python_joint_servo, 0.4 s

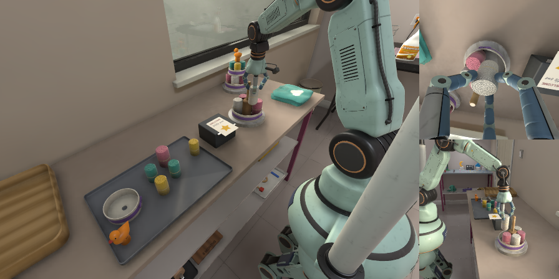R joints 24 20 96 -3 54 -87, 470 -231 196, 6 -11 -99, 44 89 -7, 40, tips 0 -32 146, 18 10 146, -27 16 146. Torso joints 311. Base. Camera 9 504 595, 56 -52 -64, -71 -71 -5
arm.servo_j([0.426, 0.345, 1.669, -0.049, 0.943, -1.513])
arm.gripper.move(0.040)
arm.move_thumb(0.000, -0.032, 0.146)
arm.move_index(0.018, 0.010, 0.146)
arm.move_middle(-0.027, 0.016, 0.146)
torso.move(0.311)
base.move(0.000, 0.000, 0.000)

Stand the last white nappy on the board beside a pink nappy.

arm.servo_j([0.424, 0.368, 1.701, -0.051, 0.889, -1.508])
arm.gripper.move(0.025)
arm.move_thumb(0.000, -0.025, 0.144)
arm.move_index(0.006, 0.004, 0.140)
arm.move_middle(-0.016, 0.011, 0.143)
